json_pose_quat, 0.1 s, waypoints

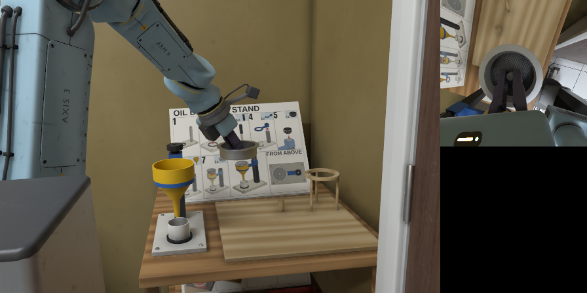R 418 -297 1070, 23 -50 -84, -90 -43 0, 10. Base. Camera -346 -194 1258, 97 -8 -23, -9 -99 -5
{"arm": {"position": [0.418, -0.297, 1.070], "rotation": [0.154, 0.811, -0.511, 0.241], "gripper": 0.010}, "base": [0.000, 0.000, 0.000]}

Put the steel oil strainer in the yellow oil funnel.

{"arm": {"position": [0.421, -0.221, 1.083], "rotation": [0.149, 0.820, -0.495, 0.245], "gripper": 0.000}, "base": [0.000, -0.001, 0.000]}
